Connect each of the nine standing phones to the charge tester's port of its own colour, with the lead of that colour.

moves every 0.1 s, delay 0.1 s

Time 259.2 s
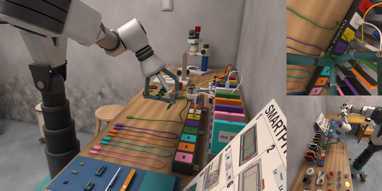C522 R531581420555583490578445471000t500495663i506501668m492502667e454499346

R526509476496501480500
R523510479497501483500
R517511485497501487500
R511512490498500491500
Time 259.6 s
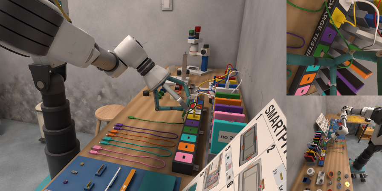C522 R542583411571569486564428473000t500495663i506501668m492502667e450507344

R505511495
R502508498499500497500
hold
R500501501500500499500
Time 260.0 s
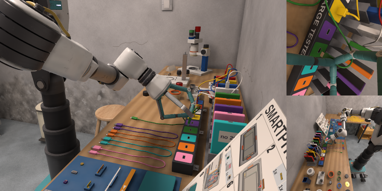C522 R544587408575564485559424474000t500495663i506501668m492502667e449511345

hold
hold
hold
R501504502498500501500
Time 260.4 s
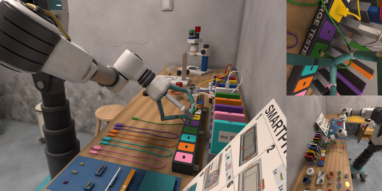C522 R544587408576564485559424474000t500495663i506501668m492502667e449511344

R503508503497499502500
R504509502e506500505
R503505501
R502502499499500500500
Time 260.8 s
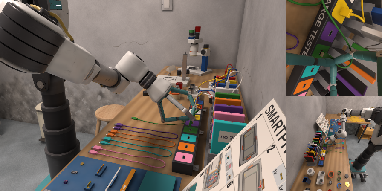C522 R545590409575564484560424476000t500495663i506501668m492502667e451511346

R501502499
hold
R500501501
R497500502
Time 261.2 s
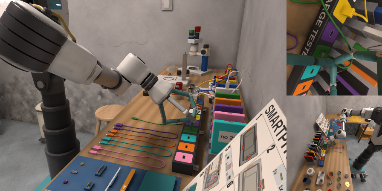C522 R546591408575564484560424476000t500495663i506501668m492502667e451511346

R495500502
R494501503
R494501503
hold
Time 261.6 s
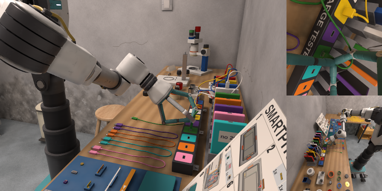C522 R545591408575564484560424476000t500495663i506501668m493502667e451512346

Rt500504498
Ri486494492
hold
hold
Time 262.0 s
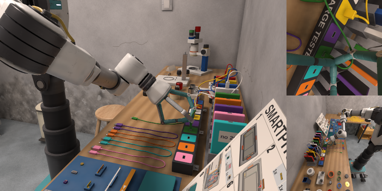C522 R544591409575564484560424476000t500495663i506501668m493502667e451512346

R498503501t500509495i481491487m518492488
R498505501t500512493i478489484m522490485
R499507501t500512492i477488483
R499509501
R499511502m522488485
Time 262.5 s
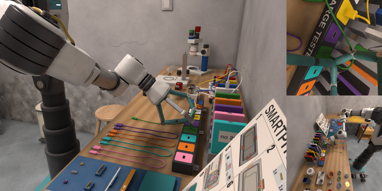C522 R544592409575564484560423477000t500498662i506503667m493504667e451513346

R498513502
R498514501t500510494
R498515501
Ri477486484m522487485
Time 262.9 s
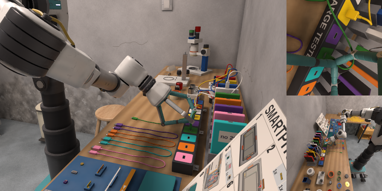C522 R544593409575564483560423477000t500499662i506504667m493504667e451514346

hold
hold
R499504502e500498499
R499499501t500504498i483489489m516490490e499495498
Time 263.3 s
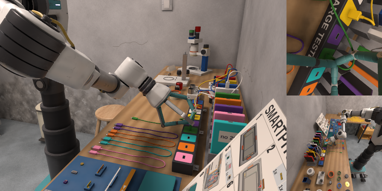C522 R544593409575564484560424476000t500498662i506504667m493504667e451514347

R499498502t500495503i496497496m505497497
Rt500489505i505503500m497502500
R498499502t500489505i506504500m495504500
Ri507505501m495504501
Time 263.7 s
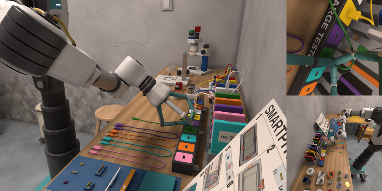C522 R544593409575565484561424476008t500489666i509505667m491505667e451513347

Rt500498501i503502501
Rm499501500
R495494502t500498500i501501500m499501500
R487485504500500501500t500498500
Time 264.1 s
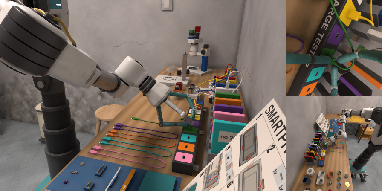C522 R543592409575564484560424476016t500485668i513507668m487508668e451513346

R479476505502500506500
R475471507504500512500e493471489
R475473509505500518500
R477479513506500521500
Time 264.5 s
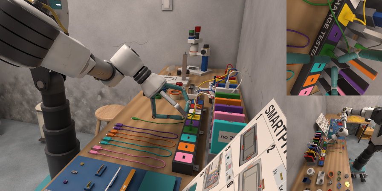C522 R536585411567573486568432474018t500484668i513508668m487508668e449505343

R478486516506501522500t500501499i499499499m501499499
R478491518507501522500t500506497i493496496m507496496
R478494519507502522500t500502500i498499500m502499500e510475506
R479496520507502522500t500504498i495497498m505497498
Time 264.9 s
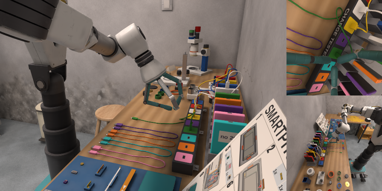C522 R526583417544590493584457468010t500488666i509506666m491506666e452496345

R479497522506503522500t500510495i489494494m511494494
R478499523506503522500t500500501i501501501m499501501
R477501524507503522500
R475503525507503522500t500494504
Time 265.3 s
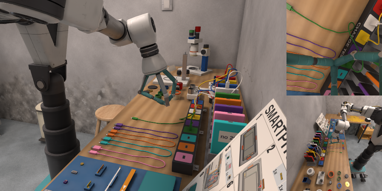C522 R519583424522597498590479463007t500490666i508505666m492505666e457491349

R474506526507503522500
R473509528507503522500m499500501e516500515
R471513530507502522500
R469517531507503522500
